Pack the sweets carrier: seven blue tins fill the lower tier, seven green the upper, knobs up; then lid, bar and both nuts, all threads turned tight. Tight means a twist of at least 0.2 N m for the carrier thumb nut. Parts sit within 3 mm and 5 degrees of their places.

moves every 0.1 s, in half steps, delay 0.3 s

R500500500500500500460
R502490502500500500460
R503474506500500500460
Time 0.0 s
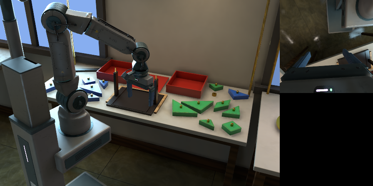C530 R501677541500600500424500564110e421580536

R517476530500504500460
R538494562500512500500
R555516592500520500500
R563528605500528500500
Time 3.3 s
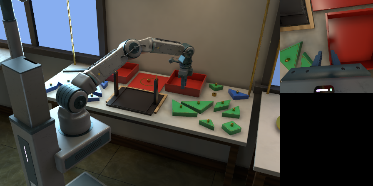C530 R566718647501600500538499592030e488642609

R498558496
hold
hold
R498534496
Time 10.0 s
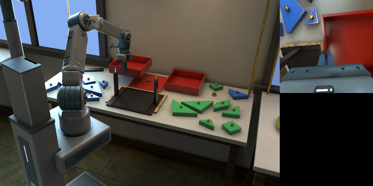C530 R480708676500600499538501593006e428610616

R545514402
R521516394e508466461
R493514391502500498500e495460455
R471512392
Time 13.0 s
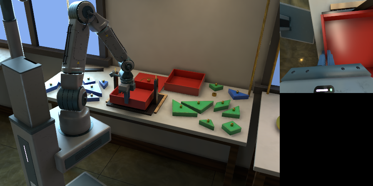C530 R483720607501600500538499593006e436589586

R502506500
R500498500502500500500
hold
hold
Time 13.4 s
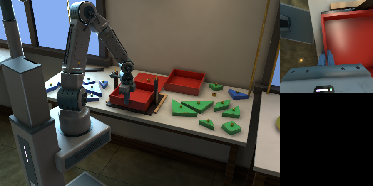C530 R483721607501600501538499593006e437590587

R500498500502500498500
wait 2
R500492502
R500488502
R500490500
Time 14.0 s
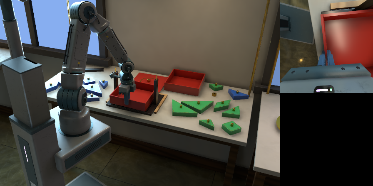C530 R483721607501600501538499593006e437590587

hold
hold
hold
R502498500500500498500
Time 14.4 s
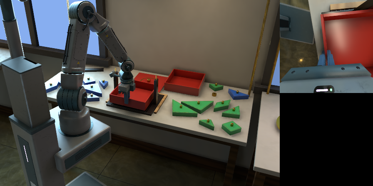C530 R483720607501600501538499593006e437589586

hold
R504498500500500498500
hold
R504496500500502496500
R506496499
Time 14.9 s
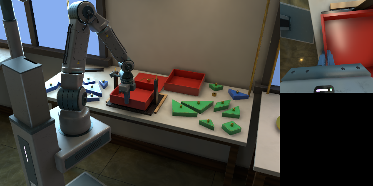C530 R484720607501600500538499593006e436589586

hold
hold
hold
hold
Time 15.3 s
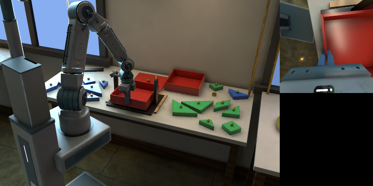C530 R485720607503600499539500592006e436589587

R500500500
R500504500
R500508500502498498500
R500510500
R500508500
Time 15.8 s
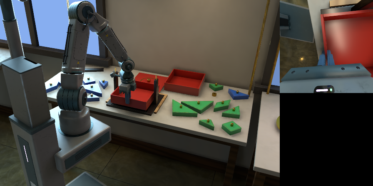C530 R485720606503600499539500592006e436590587

hold
hold
R500502500500500500522
hold
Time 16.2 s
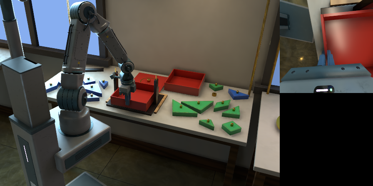C530 R485722606503600499538499593006e437590588

R500502500500500500500
R500500500
hold
hold
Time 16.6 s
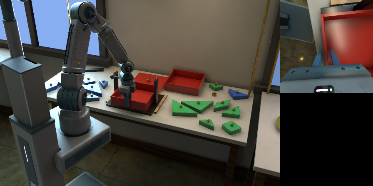C530 R485722606503600499538500593028e437591589

R500476500
R498450502498500500500
R489418509
R476400518498500498500
R454404531498498496500
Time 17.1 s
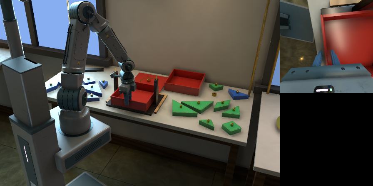C530 R485719607503600499538500593028e436590587

R435422547498498496500
R415454563496498496500
R404480572496498496500
R397502578498498496500
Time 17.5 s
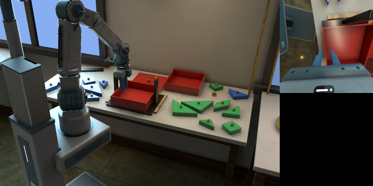C530 R478700612505600498537500593028e427583570

R395514577498496496500
R395522575499496494500e444518556
R395524575499496494500
R395522575498496496500
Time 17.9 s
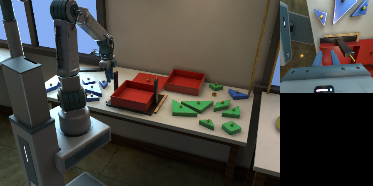C530 R457696628509600497536500593028e422582568

R397522576498498496500
R397522578498496496500
R397522578499496494500
R397522576498498496500
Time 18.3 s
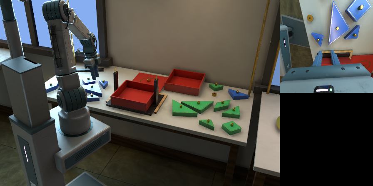C530 R435701645514599495533500594028e409587580

R397522576500498496500
R397524576500496496500
R400526574500496496500
R410528567500498498500e447566545
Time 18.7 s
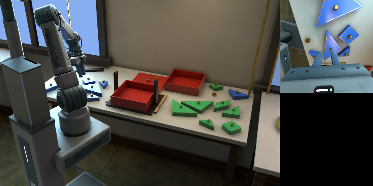C530 R413706662518598494531501595028e396596593

R426528555500500498500
R454528533
R480526516
R497516506
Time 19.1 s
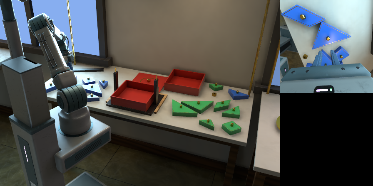C530 R392711678521598493529500596028e383610603

hold
hold
hold
hold
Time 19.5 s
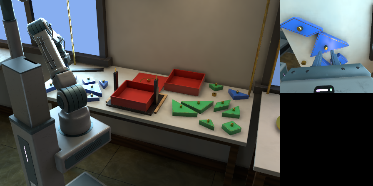C530 R388716681522597494530500596028e379616607

hold
R500514498500498500500
R500528498
R500534498
R500532500
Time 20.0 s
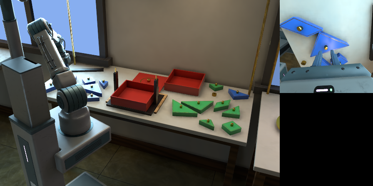C530 R388716681521598494529500596028e379616607

R500524500
R500516500
hold
hold
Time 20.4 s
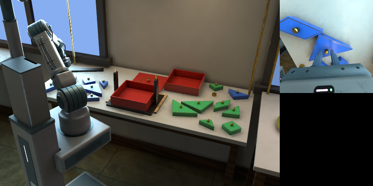C530 R388723681522597494529500596028e378619609

hold
R500500500500500500472
hold
hold
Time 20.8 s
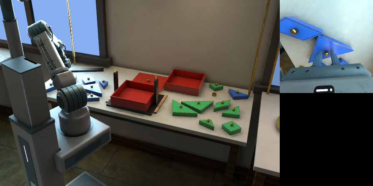C530 R388725681521597494529500596028e378620610

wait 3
R500476500
R502448500500496500500
R508414497500480500500
R519396494500460500500
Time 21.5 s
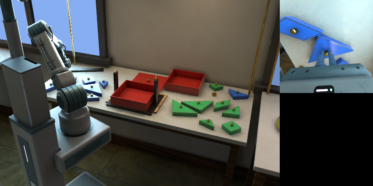C530 R388725681522597494529500596013e378620610

R534404487500436500500
R548428483498418500500
R554448480498410500500
R557462478500408500500
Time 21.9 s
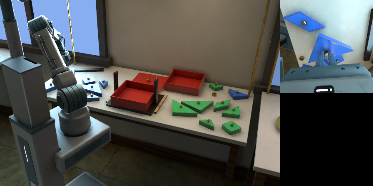C530 R390709680522597497514500599013e382611604

R553468477500408500500
R550472479500408500500
R550474479500408500500
R551474477500406500500
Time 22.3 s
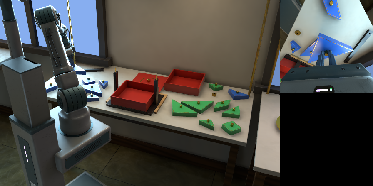C530 R401696676519597511450500587013e396596593

R549472477500406500500
R549472477500408500500
R551472473498408498500
R555472470498406498500
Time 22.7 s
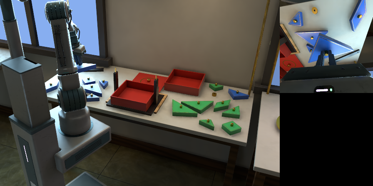C530 R412691671508597521406500534013e412588583

R562468468500406500500
R570464465500410502500
R585456457500428500500
R600450452500452500500
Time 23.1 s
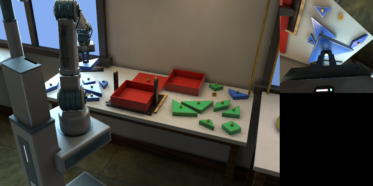C530 R423685665494598521406501466013e423584576

R608448447500474500500
R612448449
R612448449
R612450449
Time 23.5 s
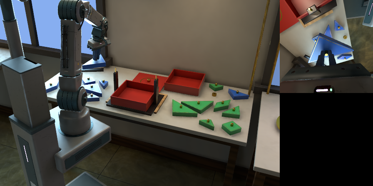C530 R441676656483598514436500423013e429583570

R606466453
R593490458
R563536471
R536578484
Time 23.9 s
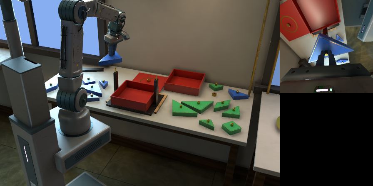C530 R465665644482597514439500421013e432582564

R513610495e516510542
R504626498
R498626500
R500614500
